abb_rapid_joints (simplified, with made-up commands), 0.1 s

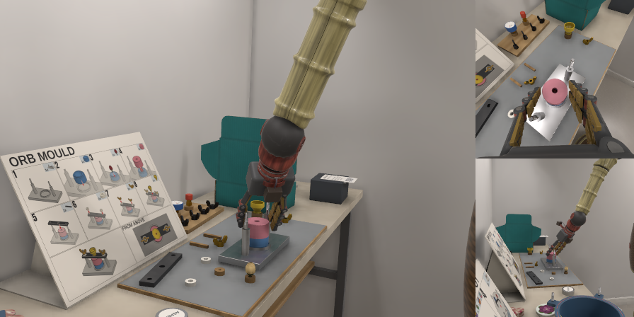R joints -25 25 66 67 -100 28 -37, 649 150 914, 56 -25 -79, -40 -92 1, 65. Torso joints 417. Camera -197 811 1259, 80 -57 -19, -57 -82 4
MoveAbsJ [-25.2,24.7,66.5,67.0,-99.6,27.9,-37.0], v10, fine, tool0;
g_MoveTo 64.5;
Set_torso [417.3];

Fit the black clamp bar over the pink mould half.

g_MoveTo 71.4;
